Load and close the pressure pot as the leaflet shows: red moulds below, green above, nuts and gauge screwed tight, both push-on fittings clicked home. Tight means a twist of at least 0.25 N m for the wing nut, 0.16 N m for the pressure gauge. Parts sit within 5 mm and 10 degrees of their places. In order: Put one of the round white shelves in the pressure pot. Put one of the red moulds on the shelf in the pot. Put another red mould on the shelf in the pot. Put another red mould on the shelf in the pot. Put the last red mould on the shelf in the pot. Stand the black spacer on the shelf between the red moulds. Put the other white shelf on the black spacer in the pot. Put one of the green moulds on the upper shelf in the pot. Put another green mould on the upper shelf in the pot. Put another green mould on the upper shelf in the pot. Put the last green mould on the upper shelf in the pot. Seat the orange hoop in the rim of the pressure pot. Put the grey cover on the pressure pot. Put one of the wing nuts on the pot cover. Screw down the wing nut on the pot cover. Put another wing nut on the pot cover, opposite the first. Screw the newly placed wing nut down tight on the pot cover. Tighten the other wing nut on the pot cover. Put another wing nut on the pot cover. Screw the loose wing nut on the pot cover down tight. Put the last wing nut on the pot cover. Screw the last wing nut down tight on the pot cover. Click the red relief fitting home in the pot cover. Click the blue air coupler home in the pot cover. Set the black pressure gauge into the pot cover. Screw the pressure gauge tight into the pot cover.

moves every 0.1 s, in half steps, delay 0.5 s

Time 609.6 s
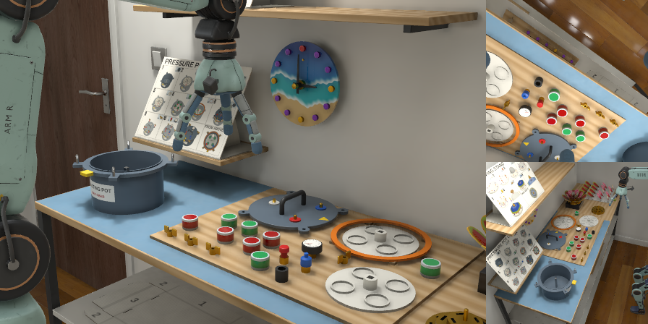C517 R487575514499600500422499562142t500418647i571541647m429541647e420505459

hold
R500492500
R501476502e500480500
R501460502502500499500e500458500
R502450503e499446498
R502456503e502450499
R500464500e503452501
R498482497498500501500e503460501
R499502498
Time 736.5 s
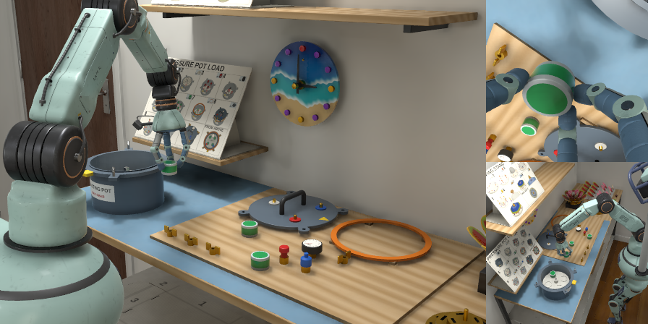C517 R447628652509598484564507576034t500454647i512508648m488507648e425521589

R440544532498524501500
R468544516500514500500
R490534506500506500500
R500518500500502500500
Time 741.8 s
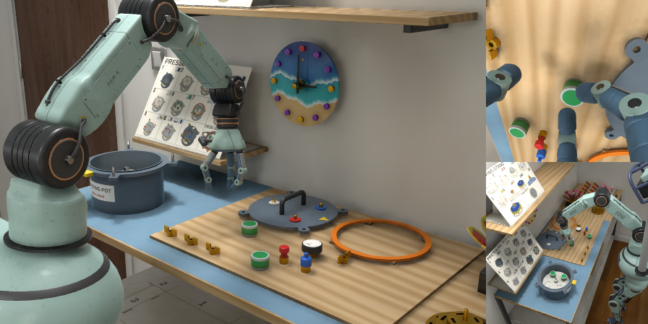C517 R491637624500598479593508536044t500446647i515509647m485509646e448524581

R503520498
R500506500
hold
hold
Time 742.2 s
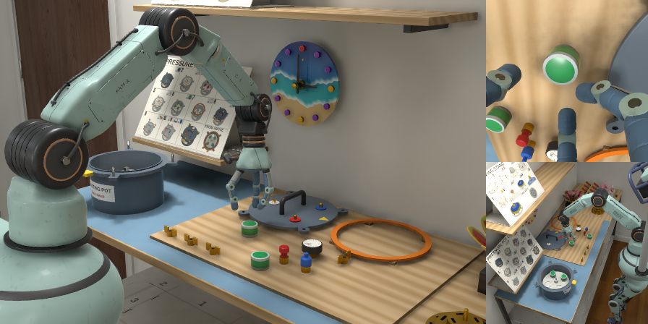C517 R506648615500598479593508536044t500446647i515509647m485509646e458531579

hold
hold
R498512501
R497526502
R498536504
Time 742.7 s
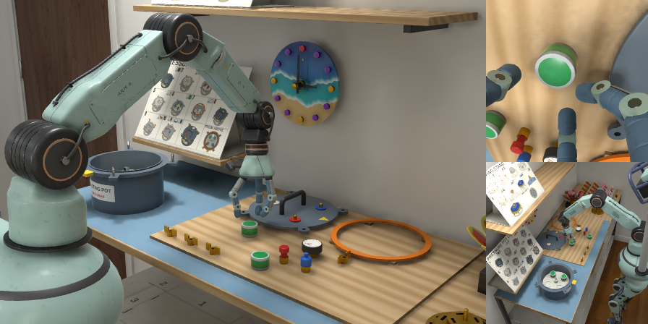C517 R507651615500598479593507535044t500446647i515509647m485509646e460534579

R498538504500498500500
R498532501
R500520500
R500510500
hold
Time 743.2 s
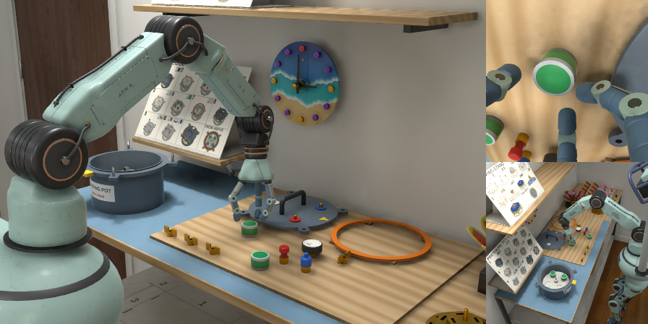C517 R506655615500598478593508535044t500446647i515509647m485509646e461536580

hold
hold
hold
Rt500507500i498499500m502499500
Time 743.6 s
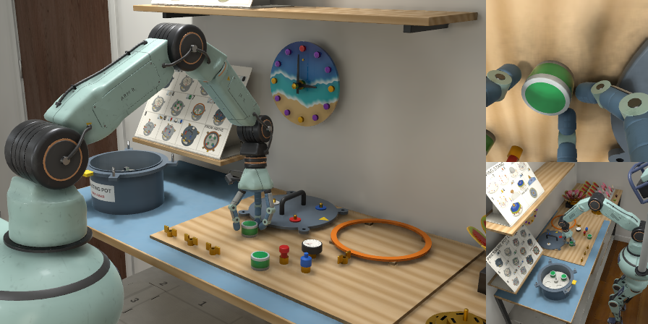C517 R506661615500598478593508536044t500446647i515509647m485509646e462540582

hold
Rt500506500
Ri498498500m502499500
Ri498498500m502499500
Rm502498500
Rt500501500i498499500m502498500
Rt500502499i497499500
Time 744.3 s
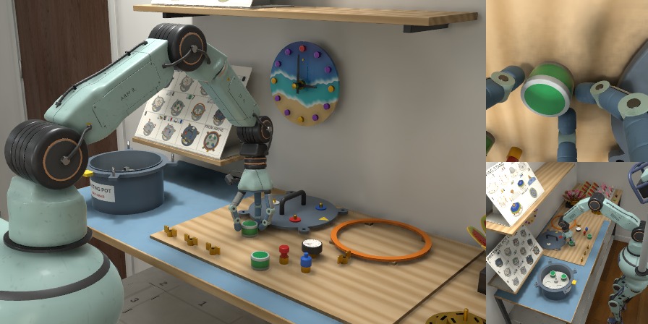C517 R506661615500598478593508536039t500451647i514508647m486508646e462540582

Rt500503499m502498500
Rt500504499
Rt500504500i497499500
Rt500505500i497498499m502498500
R500498500t500505501
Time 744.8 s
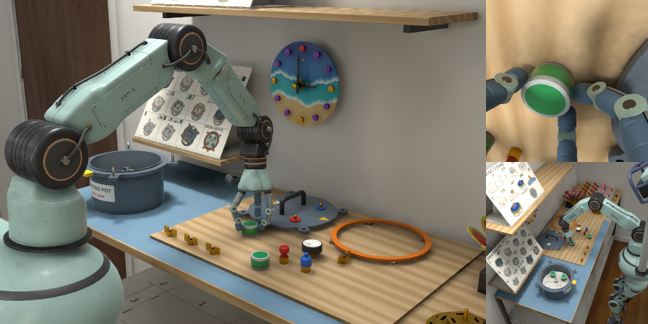C517 R506661615500598478593508536035t500452647i513507647m488507647e462540582

R500480500501502502500t500504501m503498500
R497456502501506502500
R488428507502514499500
R473408513503522498500
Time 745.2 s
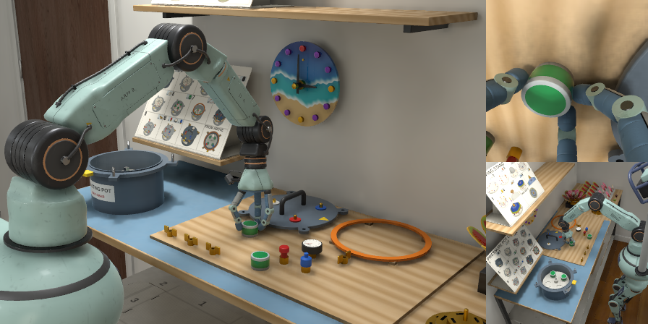C517 R506661615500598478593508536034t500453646i511507648m488507648e462540582

R454408524503528498500
R436420536503530498500
R421438543502532499500
R414454547503534501500
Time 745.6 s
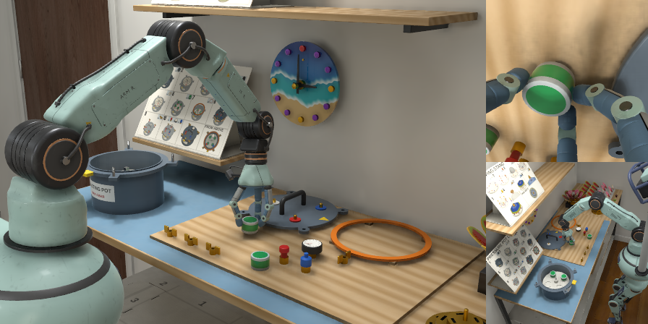C517 R506656616499598479594508534034t500454648i511507648m488507649e461537581

R408466552503536501500
R408478552503536501500
R408484552503538501500
R405486552504538502500
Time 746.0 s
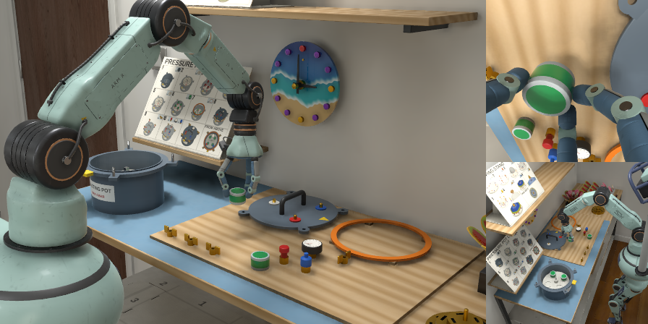C517 R496637621498598482599505516034t500454648i511507648m488507649e452525578

R407488551504538502500
R408488552503538501500
R410488551501538502500
R410486551502538503500
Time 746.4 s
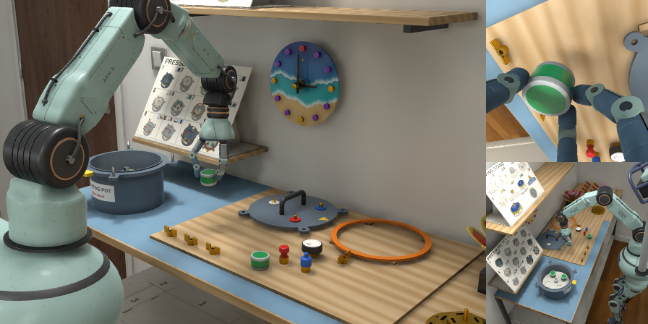C517 R477629632494599485599504490034t500454648i511507648m488507649e442520579

R408486552502538503500
R405486552502538503500
R405488552500538504500
R406488553500536504500
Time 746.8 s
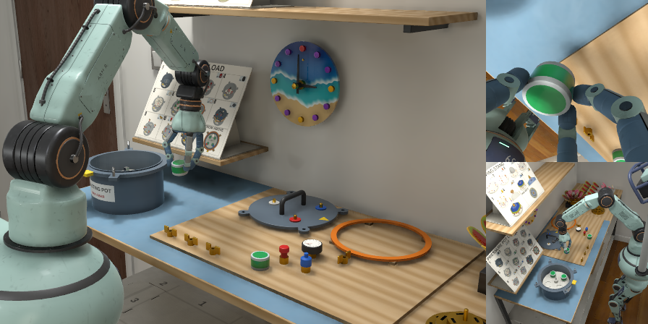C517 R456627643490599489592505461034t500454648i511507648m488507649e434518582

R404490554500534504500
R405494552499532503500
R403502553499532503500
R406514553498530505500
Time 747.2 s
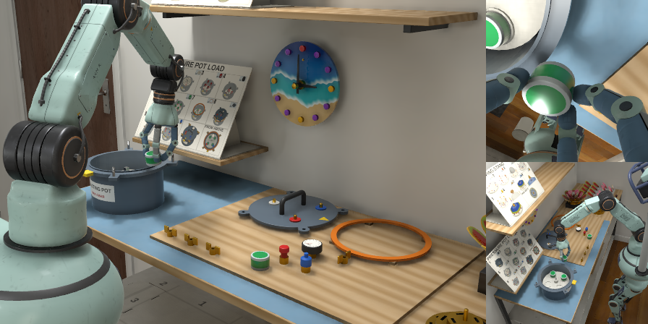C517 R435624655486599493577507437034t500454648i511507648m488507649e426518586

R422534544498526505500
R443550533500522504500
R467548519501514502500
R490536506
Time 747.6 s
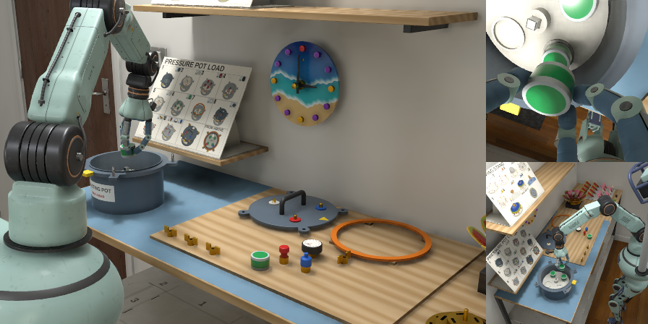C517 R415622666482598496558507419034t500454648i511507648m488507649e417521591

R500520500
R503506501501500502500
hold
hold
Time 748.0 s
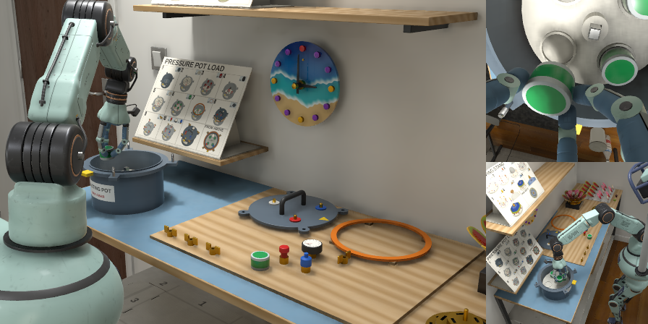C517 R397628676479598498541507409034t500454648i511507648m488507649e410529598

R500512500
R502526499500498500500
R502538499500496500500
R503542501500496500500
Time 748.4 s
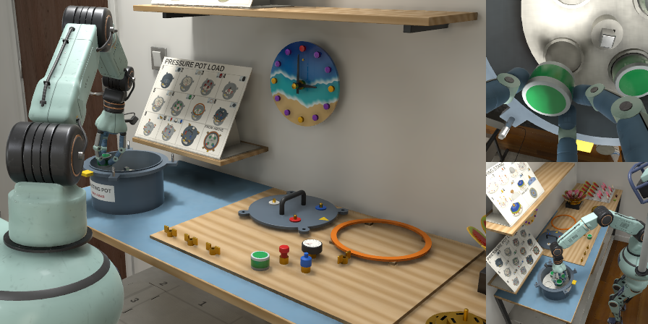C517 R396633677479598499539508408034t500454648i511507648m488507649e410532600

R501534502
R500524500
R500516500
R500514500
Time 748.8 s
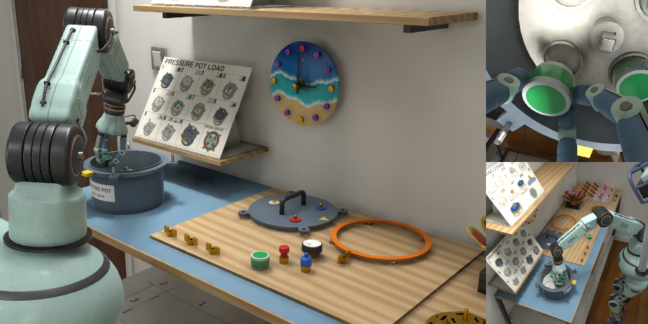C517 R396636677479598499539508408034t500454648i511507648m488507649e410533601

hold
hold
hold
Rt500493500i502501500m501500500
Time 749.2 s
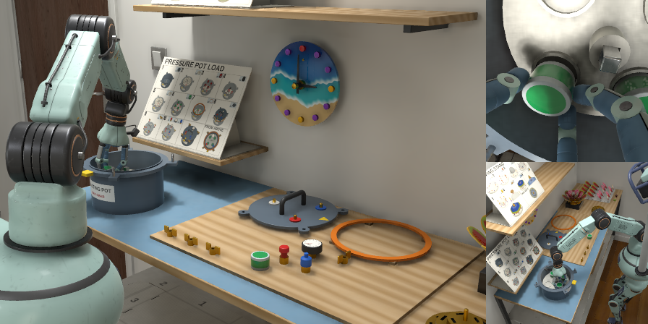C517 R397643677479598499541508409034t500454648i511507648m488507649e410537603

Rt500491500m501500500
Rt500491500m499500500
Rt500492499m499500500
hold
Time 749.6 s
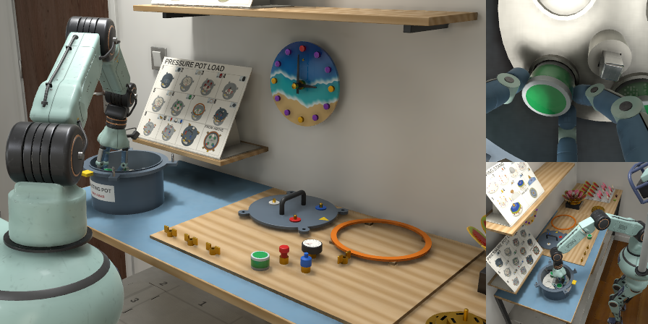C517 R397645677479598499541508409034t500454648i511507648m488507649e410538604

Rt500500499m498501500
Rt500503500i502501500m498501500
Ri503501500m498501500
Rt500502500m498501500
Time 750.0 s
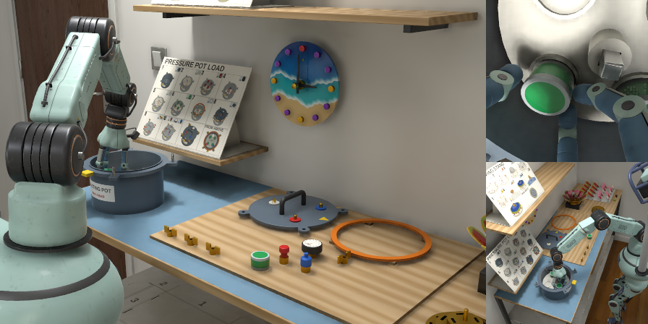C517 R397645677479598499541508409040t500446648i513508648m489507649e410538604

Rt500502500m498501500
Ri501500500m498501500
Ri500500499m498501500
R500498500m498501500
R500480500
R501456497500498500500i500499499m499500499
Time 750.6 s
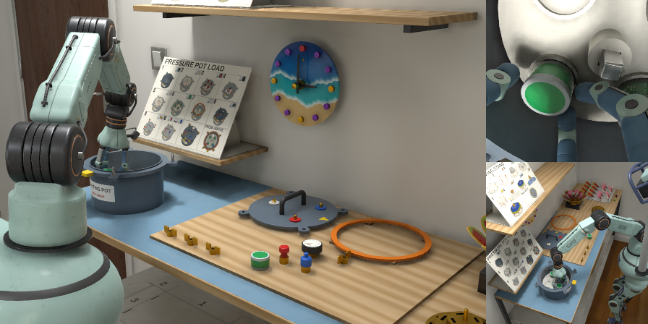C517 R397645677479598499541508409044t500445647i515509648m486509649e410538604

R507428492502490499500
R518414483503480498500m500499499
R540432461504470495500m501499499
R564460438505462493500m502499499
R575488430506458494500
